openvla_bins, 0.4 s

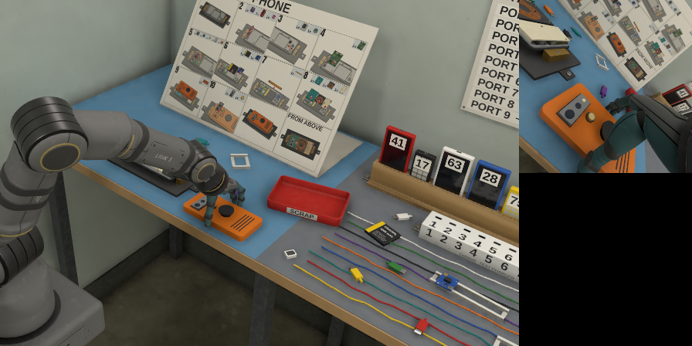R -81 84 1267, -7 82 56, 58 -42 69, 81, tips 12 -10 103, 18 90 104, 3 90 105. Base. Camera 804, 7 -82 -56

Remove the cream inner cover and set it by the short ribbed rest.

125 101 115 128 128 128 255 128 128 128 128 128 128 128 128 128 128 128 128
